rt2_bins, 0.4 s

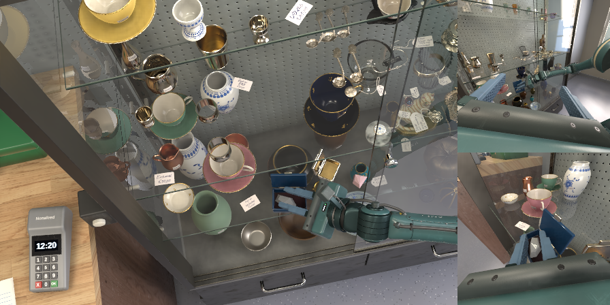R 569 -334 41, 90 12 -41, 21 -96 17, 24. L 398 44 309, 10 -99 -7, -96 -8 -28, 110. Camera 277 2 1389, 32 -24 -92, -81 -57 -13

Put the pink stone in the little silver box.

0 126 128 130 128 128 122 199 128 128 128 128 128 128 0
